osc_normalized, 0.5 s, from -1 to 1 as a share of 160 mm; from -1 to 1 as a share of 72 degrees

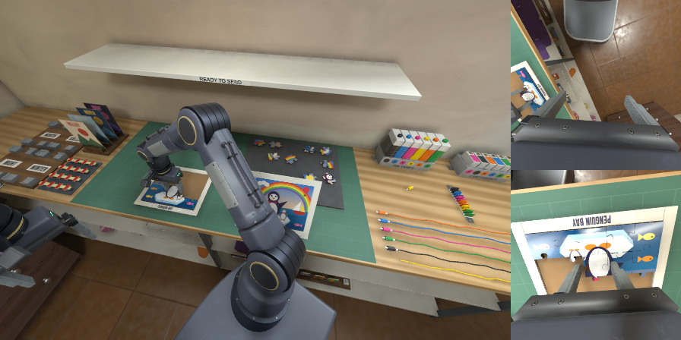R 571 -228 25, 0 0 -100, 90 43 0, 56. L 437 88 240, 0 0 -100, 0 100 0, 110. Base. Head -53 49. Camera 20 -63 674, 39 -53 -75, -80 -60 0

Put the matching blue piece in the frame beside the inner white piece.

[0.015, -0.164, 0.158, -0.004, -0.002, 0.086, -0.01, 0.000, 0.000, 0.000, 0.000, 0.000, 0.000, -1.00, 0.000, 0.000, 0.000, 0.000, 0.000]
